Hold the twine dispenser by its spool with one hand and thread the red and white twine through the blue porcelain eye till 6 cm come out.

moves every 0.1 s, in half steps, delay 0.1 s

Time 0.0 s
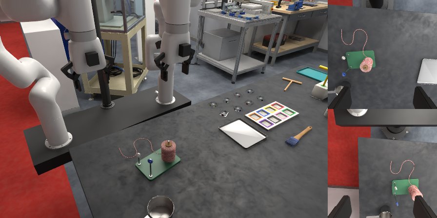C534 R438586415500600500581500559089e340549443 L509584431500600500581500559089e503544534

hold
R503504499500512500500 L501504498498496504500
R505508498500530500495 L504512495496490509500
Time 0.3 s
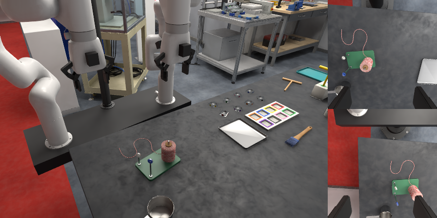C534 R438586415500600500582500557089e340549443 L509584431499600500580501559089e504544534

R510516498500550500500 L509524493493480517500
R512520497500568500492 L512534488491472522500
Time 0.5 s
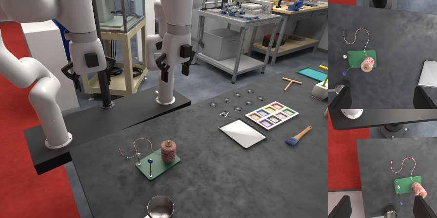C534 R439587415500600500588500547087e340549444 L509586430496600498578504563089e504544534

R516524494500582500500 L515542485490466528500
R518524494500588500497 L516546483490460533500
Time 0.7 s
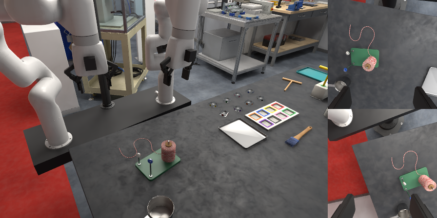C534 R441590415500600500599500515081e343548447 L511591428486599493567515572089e504544537

R518526494500592500500 L518548484491458537500
R516526494501592498496 L516550483493460538500
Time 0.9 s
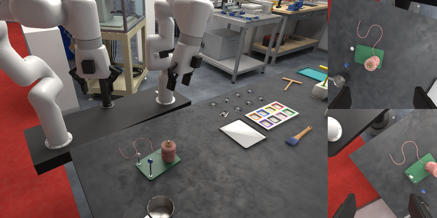C534 R442592414499600500600501491078e344547448 L512594427478597489557522579089e504544538

R517526492501594498500 L519550482494460539500
R518526494500592500497 L519550482497462542500
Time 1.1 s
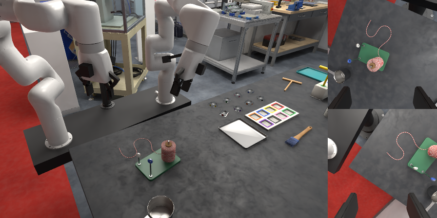C534 R444595413500600500591500459074e346547451 L514599425467593483542531585089e505543539

R518526494500592500500 L516548483499464543500
R518526494498592499497 L518550484501464544500
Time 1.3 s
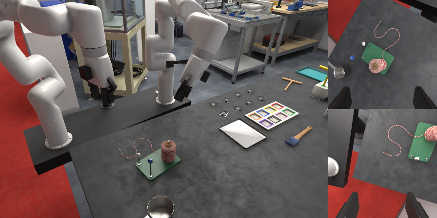C534 R446598413500600501567501426071e349546454 L516605423454585476521537590089e507544538

R516526494498592499500 L516548483504466543500
R517526496500592500497 L518548484505468544500
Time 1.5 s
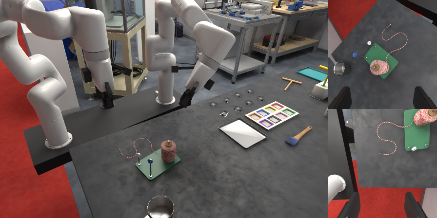C534 R447600412500600500547500412068e350545454 L517609422447580472509538592089e507544537

R518526494501592498500 L519548482508470547500
R517526492501592498496 L516550483510470548500
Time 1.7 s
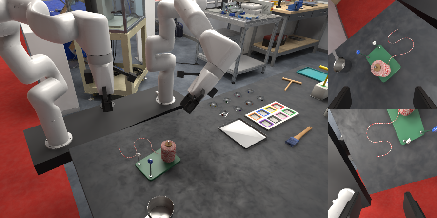C534 R450604412500600500507500400065e353545456 L519615420437570466489535593089e510545532

R518524493500592500500 L516550483510472548500
R516528494500592500497 L516552483510476548500
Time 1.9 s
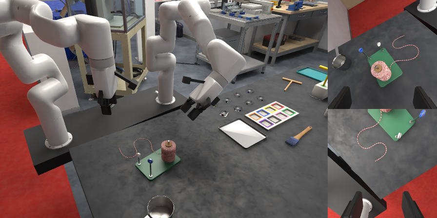C534 R452606411500600500475500403061e356544457 L521620418430560462474528592089e513547528

R518526494498592499500e516498498 L510566481511478550500
R516526494498592499497 L498578480513482551500
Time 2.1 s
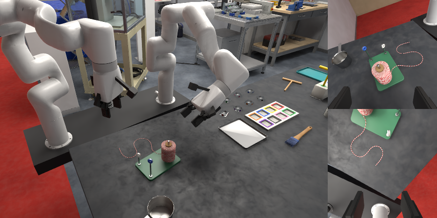C534 R453609410500600500445500417058e357544457 L522626416423549458462519591089e517549522

R518526494500592500500 L487588479511486546500
R518526494501594498496 L480592481508490538500
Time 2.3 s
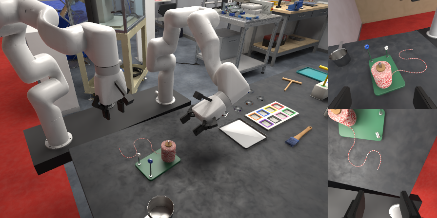C534 R455612410500600500421500439054e359544457 L521635414418537456456508589089e522554515

R518526494501592498500 L478574484504494528500
R518524494500592500497 L481558490501496518500
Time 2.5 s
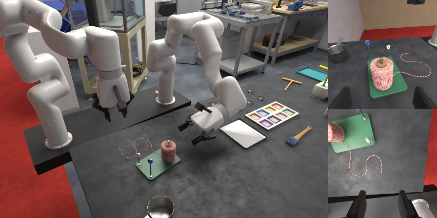C534 R457614409500600500405500468050e362543457 L519644412416529455453501588089e525559509

R516526494500592500500 L492530494
R518524494500592500497 L496512498501498503500
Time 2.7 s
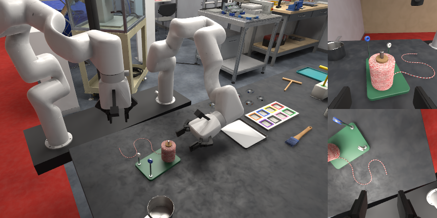C534 R459617409500600500400500500047e364543457 L518647411415526454452500588089e527561507

R516528494500592500500
R516528494500592500496
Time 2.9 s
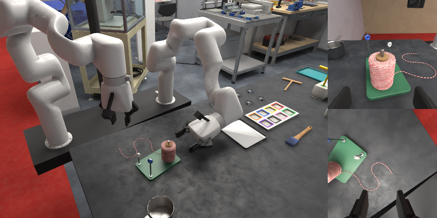C534 R460620408499600500405499533044e366543456 L518648411415526453452500588089e527561507

R515532495498592499500
R515542495500592500496
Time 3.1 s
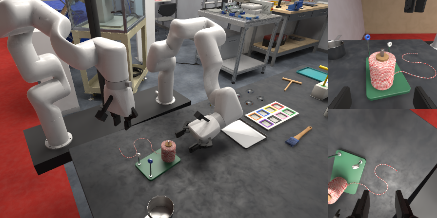C534 R462623407500600500421500562040e368543455 L518647411415526453452500588089e527561507

R510556496500592500500
R509566495500594500496
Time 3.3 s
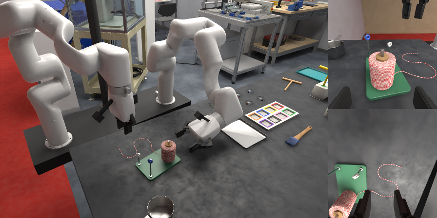C534 R463628407499600500445499584036e371543454 L518647411415526453452500587089e527561507

R505576498500590500500
R503582499499582497500
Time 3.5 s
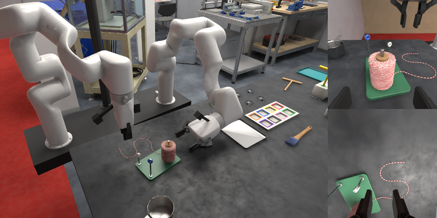C534 R464636407499600501475499597032e373543452 L518647411415526453452500587089e527561507

R502574501499568497500
R499556502498550499500
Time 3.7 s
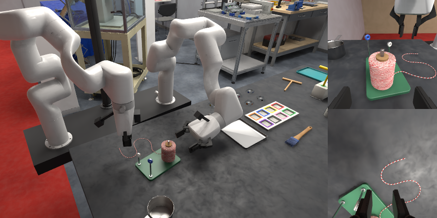C534 R464644407500600500500500600032e376543451 L518647411415526453452500587089e527561507

R500532500500528500500
R500512500500512500497
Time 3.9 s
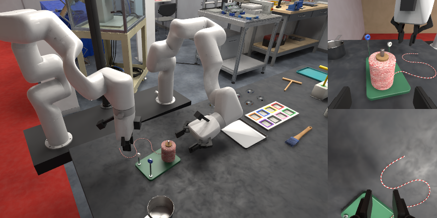C534 R464648407499600500512500599032e377543449 L518647411415526453452500588089e527561507

hold
hold
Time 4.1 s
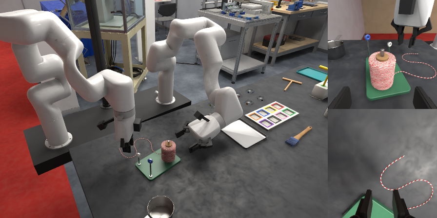C534 R464648407499600500514500599030e377543449 L518647411415526453452500588089e527561507

hold
hold
R499518502499498497496 L485504494500502500500
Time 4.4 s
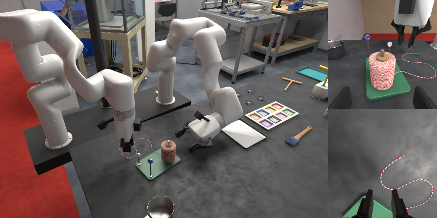C534 R464648407499600500514500599029e377543449 L518647411415526453452500588089e527561507

R499536502499496497489 L471508486500502500495
R497552501500496500500 L454514476
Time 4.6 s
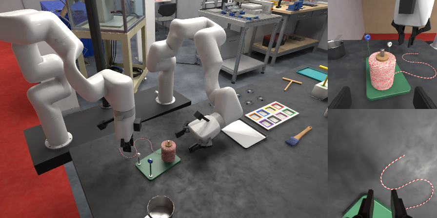C534 R464650407500600500513500599022e378543449 L516648410415526454452500588089e526561506

R500548500 L453516472498500499493
R497542501500498500500 L454516474
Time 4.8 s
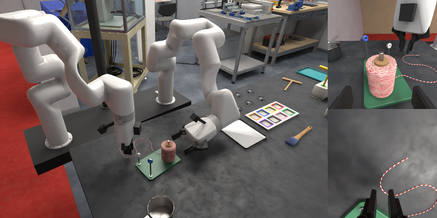C534 R464655407500600500512500599018e381544447 L512649408415526454453500588082e525562504

R500526500 L456512477
R500512500499498497500 L468510482500500500500
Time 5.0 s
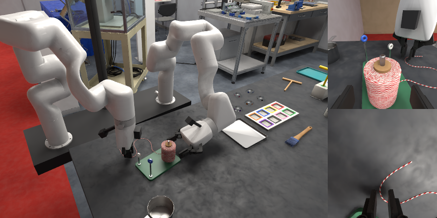C534 R464659407500600500511500599018e382544445 L507651405415526455453500588082e524563503

R500506500501498498497 L475508487
R498500499500500500500 L487504495
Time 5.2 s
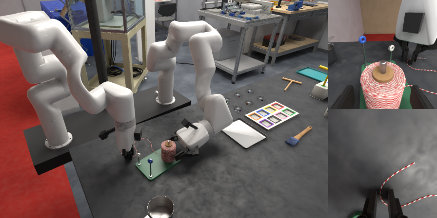C534 R464660407501600500510500599018e382544445 L504652403415525455453500588082e524564502

R501498498
hold
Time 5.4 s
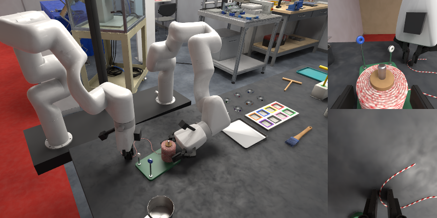C534 R464660407501600500511500599015e382544445 L503652403415525455453500588082e524564502

L500500500500500500467
hold
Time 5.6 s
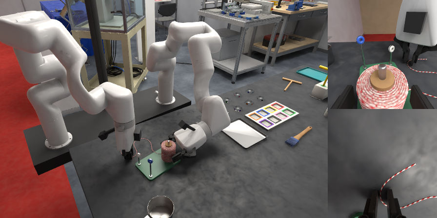C534 R464660407501600500511500599015e382544445 L503652403415526455453500588082e524564502

hold
hold
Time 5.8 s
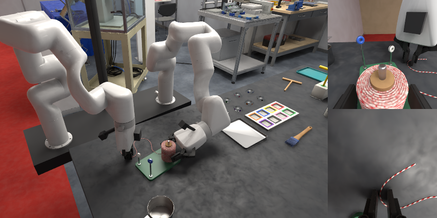C534 R464660407501600500511500599015e382544445 L503652403415525455453500588061e524564502

hold
hold
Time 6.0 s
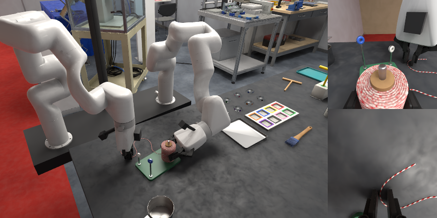C534 R464660407501600500511500599015e382544445 L503652403415525455453500588055e524564502

L500500500500500500493
L500500500500500500504
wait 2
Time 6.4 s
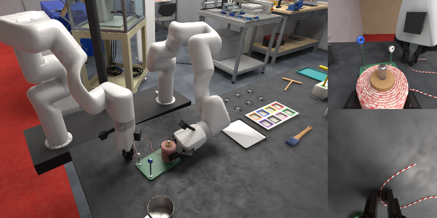C534 R464660407501600500511500599015e382544445 L503652403415525455453500588055e524564502

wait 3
R500502500
R500504500
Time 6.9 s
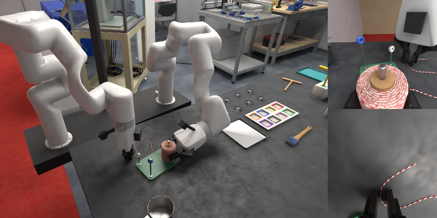C534 R464660407501600500511500599015e382544445 L503652403415525455453500588055e524564502

R500506500
R500506500
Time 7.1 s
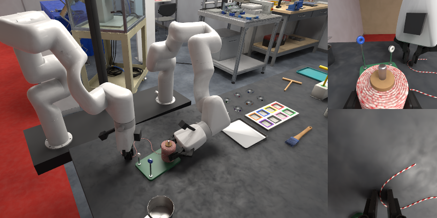C534 R464661407501600500511500599015e382544445 L503652403415525455453500588055e524564502

R500506500
R500506500500500500493
R500506500500500500493
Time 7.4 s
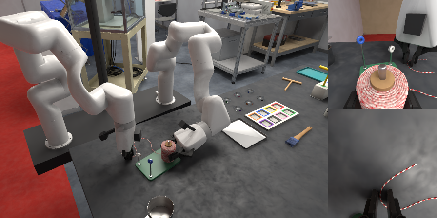C534 R464661407501600500511500599015e382544445 L503652403415525455453500588055e524564502

R500506500500500500493
R500504500500500500494
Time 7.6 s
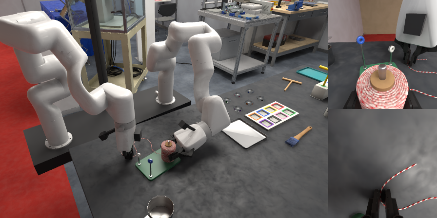C534 R464661407500600500511500599006e382544445 L503652403415525455453500588055e524564502

hold
hold
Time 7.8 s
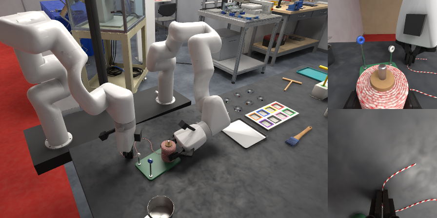C534 R464661407500600500511500599000e383544445 L503652403415525455453500588055e524564502

hold
hold
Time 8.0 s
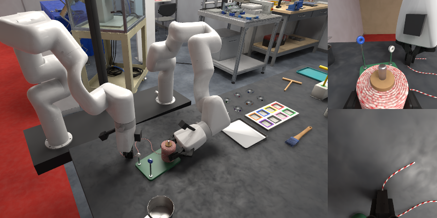C534 R464661407500600500511500599000e383544445 L503652403415525455453500588055e524564502

R500488500
R497474501
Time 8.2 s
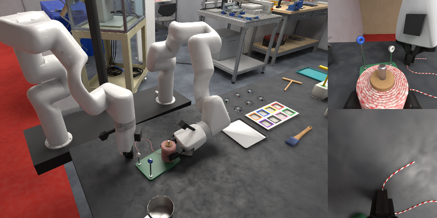C534 R464661407500600500511500599000e382544445 L503652403415525455453500588055e524564502

R500454500
R500444500
